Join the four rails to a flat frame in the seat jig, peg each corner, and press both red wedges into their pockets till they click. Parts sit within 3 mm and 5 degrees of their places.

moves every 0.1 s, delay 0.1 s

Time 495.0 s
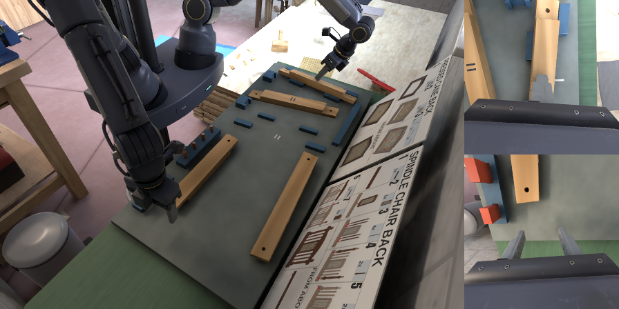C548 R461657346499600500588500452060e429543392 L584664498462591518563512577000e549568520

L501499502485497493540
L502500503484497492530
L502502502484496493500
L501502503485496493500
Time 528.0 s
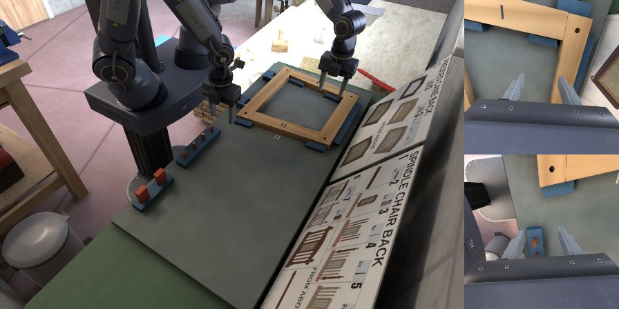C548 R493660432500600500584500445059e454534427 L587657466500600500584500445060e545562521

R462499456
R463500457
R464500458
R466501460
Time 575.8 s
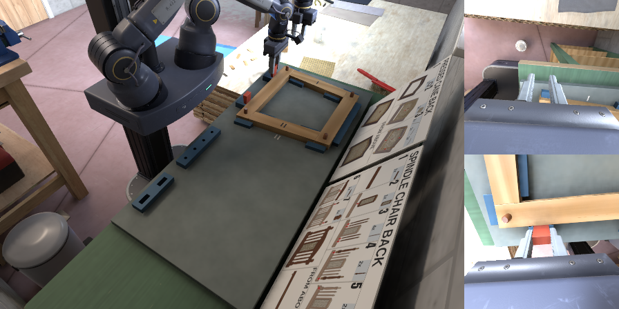C548 R543664510500600501445500416029e480567484 L570653549500600500584500445026e514540555

R499505500
R499505500
R499506500
R499508500
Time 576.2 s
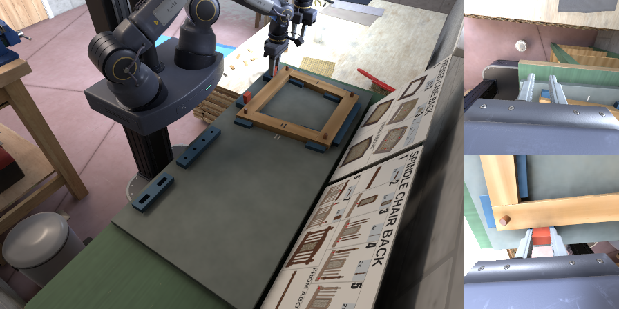C548 R544666510499600500445499417029e480569485 L570653549500600500584500445026e514540555

R499510500
hold
R499507499
R499504499
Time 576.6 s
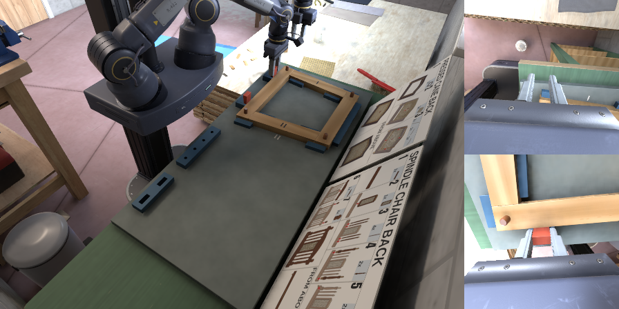C548 R544666511500600500445500417029e481569485 L570653549500600500584500445026e514540555

R499502499
R499500499e498501504
R499499499
hold
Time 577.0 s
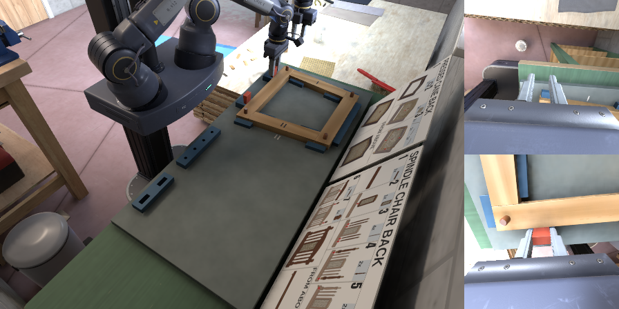C548 R544666511500600500445500417029e480569485 L570653549500600500584500445026e514540555

hold
R499499500500500500513
hold
hold
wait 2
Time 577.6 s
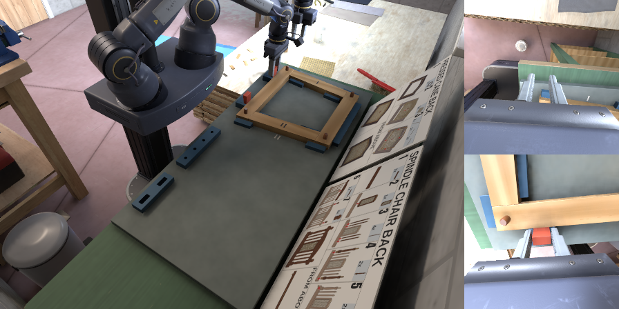C548 R544666511500600500445500417041e480569486 L570653549500600500584500445026e514540555

hold
R498495499
R498486499
R498474499
R498463499
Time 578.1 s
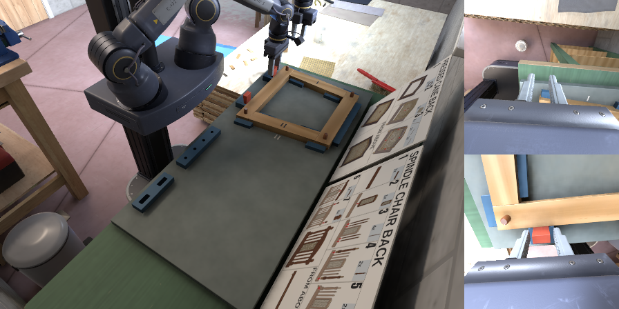C548 R544665510499600500445500417042e479568485 L570653549500600500584500445026e514540555

R495459496
R490461491
R485467487
R482477484
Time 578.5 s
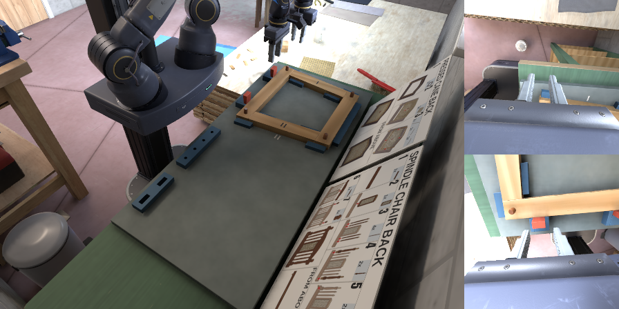C548 R543650509500600500445500417042e475559482 L570653549500600500584500445026e514540555

R483488484
R486494486
R490498491
R495499496
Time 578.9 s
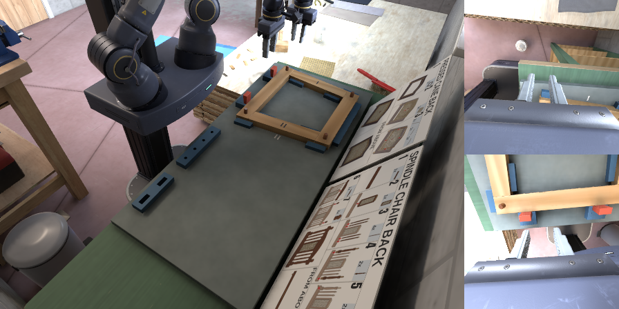C548 R536642502500600500445500417042e469551478 L570653549500600500584500445026e514540555

hold
hold
hold
hold
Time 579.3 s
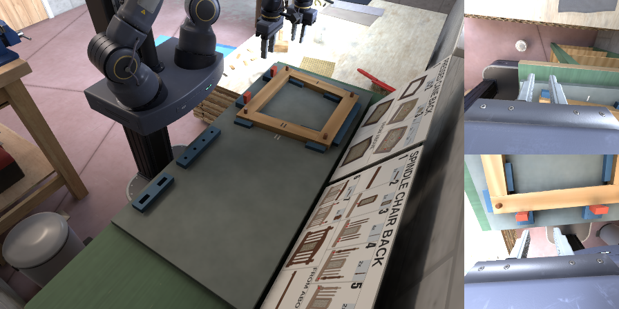C548 R535642502500600500445500417042e468550478 L570653549500600500584500445026e514540555

hold
hold
hold
hold
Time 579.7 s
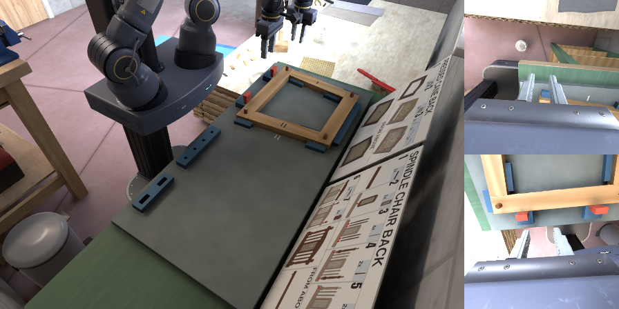C548 R535642502500600500445500417042e468550478 L570653549500600500584500445026e514540555

hold
hold
hold
hold
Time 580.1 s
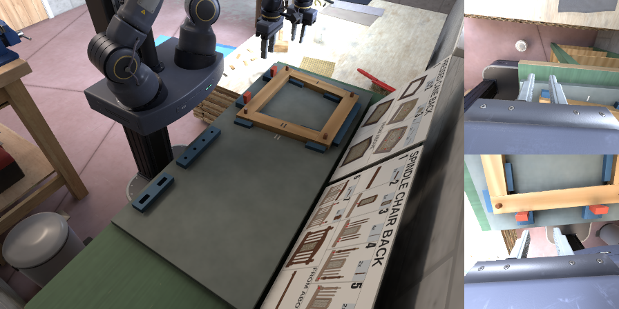C548 R535642502500600500445500417042e468550478 L570653549500600500584500445026e514540555

done
